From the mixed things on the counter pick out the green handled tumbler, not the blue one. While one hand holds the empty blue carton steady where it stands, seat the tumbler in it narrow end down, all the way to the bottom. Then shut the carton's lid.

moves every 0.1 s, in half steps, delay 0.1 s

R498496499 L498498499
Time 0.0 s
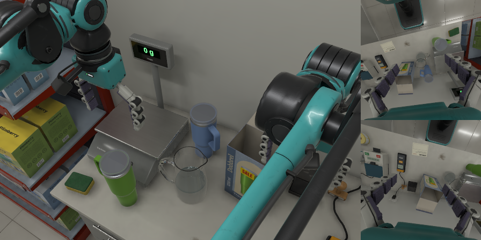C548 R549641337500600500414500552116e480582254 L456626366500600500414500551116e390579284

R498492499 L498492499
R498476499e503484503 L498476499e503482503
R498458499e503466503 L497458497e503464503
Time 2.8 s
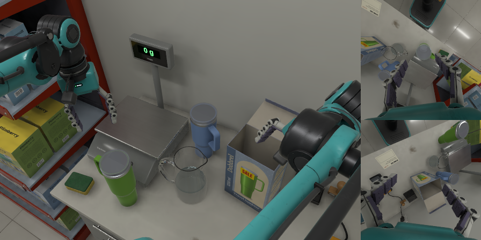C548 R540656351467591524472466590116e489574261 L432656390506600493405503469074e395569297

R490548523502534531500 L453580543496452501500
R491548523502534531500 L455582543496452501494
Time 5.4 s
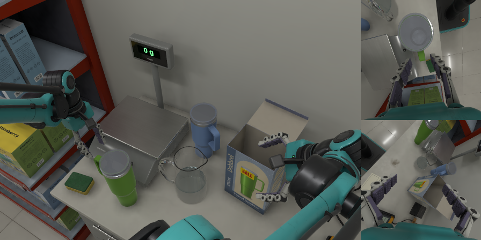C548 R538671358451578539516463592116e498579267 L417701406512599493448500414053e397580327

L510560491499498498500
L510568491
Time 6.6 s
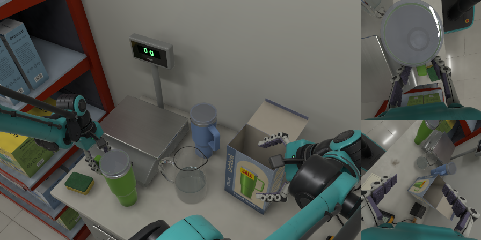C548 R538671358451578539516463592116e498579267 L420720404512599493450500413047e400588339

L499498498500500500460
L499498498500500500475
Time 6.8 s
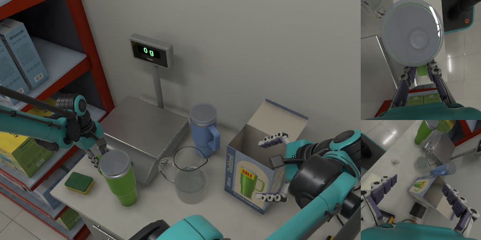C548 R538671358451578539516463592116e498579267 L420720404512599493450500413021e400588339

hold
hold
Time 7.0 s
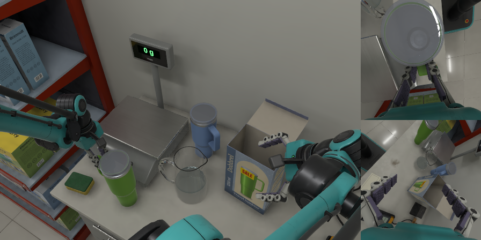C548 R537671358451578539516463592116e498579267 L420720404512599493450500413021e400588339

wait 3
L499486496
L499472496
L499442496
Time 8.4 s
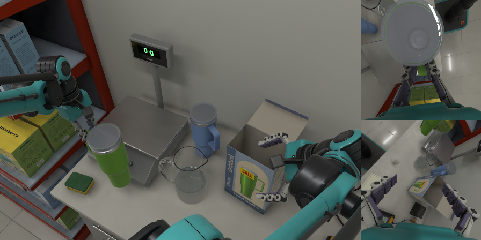C548 R537671358451578539516463592116e498579267 L420681404513599494449502414021e395573312

R501498498500502500500 L550368493503504495500
R507502502499504504500 L573380494503504495500
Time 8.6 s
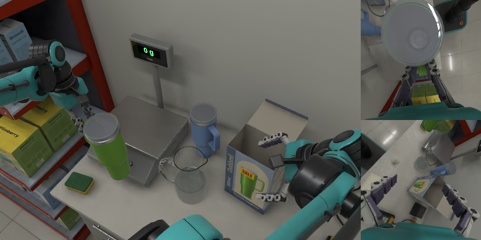C548 R537671358451578539516463592116e498579267 L422669404514599495448503415021e395571307

R517508510499508511500 L593396492503506495500
R533520523497514519500 L612414492
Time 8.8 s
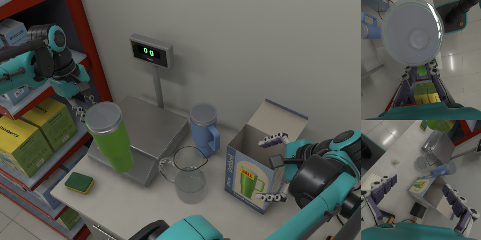C548 R538671358451578540517464592116e499579267 L427662404514599496447504415021e395571306

R550530533497520528500 L624432493502504493500
R564538539496524534500 L632450493502504493500
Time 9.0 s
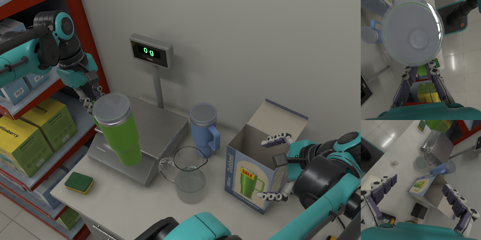C548 R541673361448575541523466591116e505584271 L438653403515599496445505416021e398571305

R573542541495526538500 L639464493502506493500
R579544542496526540500 L641474493502506493500
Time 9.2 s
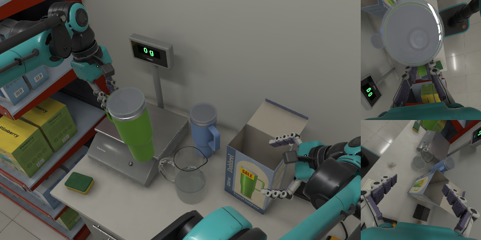C548 R545676363445571543531469590116e508587273 L447650403516599497445506417021e399571305

R582546539494526541500 L643482492502506493500
R588546537494526541500 L643490492502504493500
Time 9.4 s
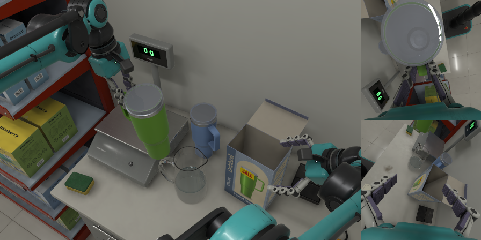C548 R552680367440565547541475588116e516594277 L459648403517599497443507418021e402572308

R589546533494524541500 L643494492502504493500
R586550529496522540500 L643496494502504493500
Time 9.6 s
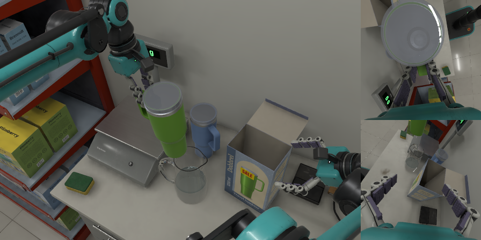C548 R559684371436558550550482585116e523604280 L471647402518598498442509419021e406573310

R577554527495520536500 L641496494502506493500
R550560526497514528500 L641496494502506493500
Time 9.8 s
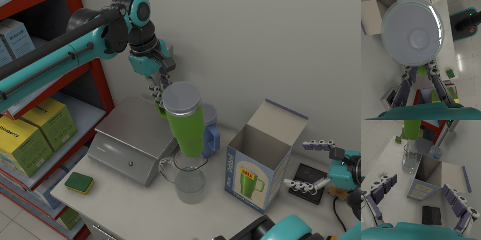C548 R567688374433551553557490582116e530615283 L483647402519598499442510419021e411576313

R523564525499510519500 L641496494
R497556521501506510500 L639496495503504495500
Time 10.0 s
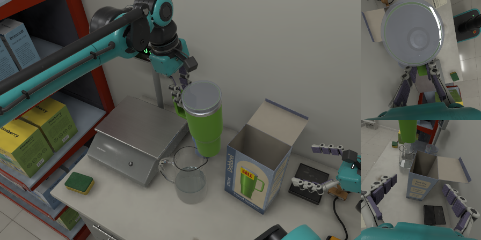C548 R573693376431546556561497579116e535626284 L496647402519598499440511421021e416579317

R486542516 L637496495503504495500
R486522510 L634494498501504496500
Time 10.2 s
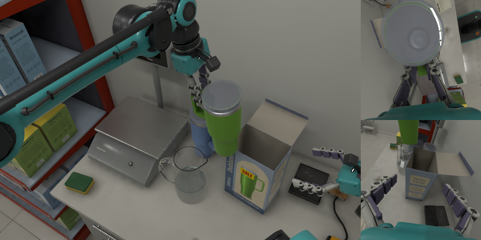C548 R574699378430543557563500578116e537633286 L508647401520598500440512421021e423583320

R490508503 L626494498501504496500
L599496499
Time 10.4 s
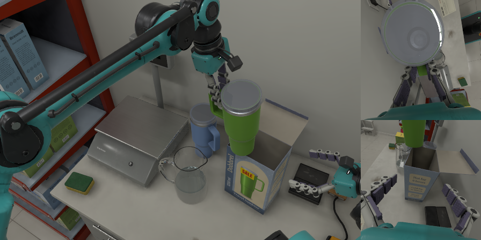C548 R573702379430542558564500577116e537634286 L520647401520598500439513422021e431589324

L570498500
L537496499499502498500
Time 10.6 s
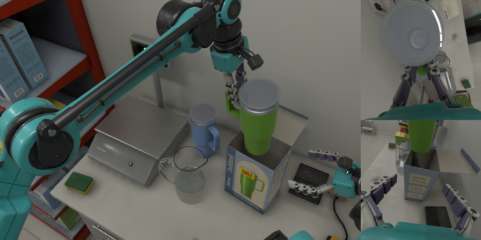C548 R573703380430542558564500577116e537634287 L532647401520598500438513423021e441600329

hold
hold
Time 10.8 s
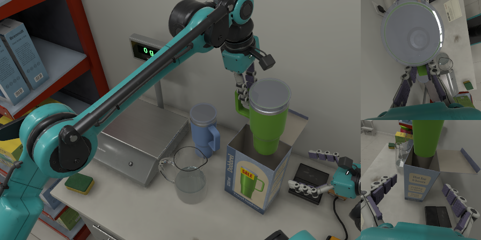C548 R573702379430542558564500577116e537634287 L535648401520598500437513423021e443603331

hold
R498496499 L496494499499500496500
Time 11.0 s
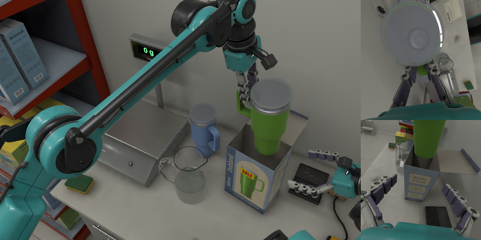C548 R572702379430542558564500577116e537634287 L535647402520598500437513423021e443603331

hold
hold
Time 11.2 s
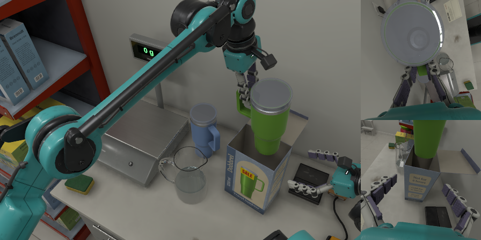C548 R572702379430542558564500577116e537634287 L535647401521598500437513423021e443603331

hold
hold
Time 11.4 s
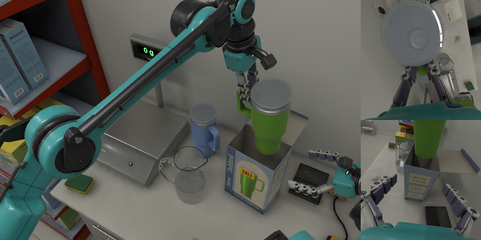C548 R573702379430542558564500577116e537635287 L535648402521598500437513423021e443603331

hold
R494494500 L491494496
L489494497
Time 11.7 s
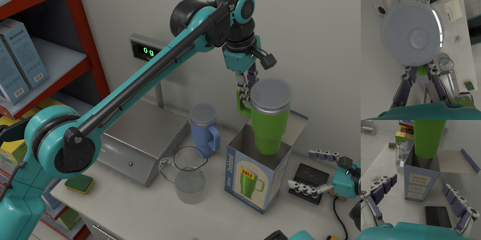C548 R572702379430542558564500577116e537634287 L535648402521598500437513423021e443603330

hold
hold
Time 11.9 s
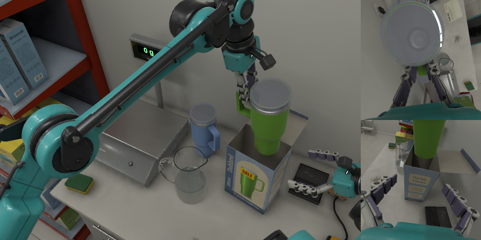C548 R572702380430542558564500577116e537634287 L535648402521598500437514423021e442602330

hold
R496496499
hold
R494496500
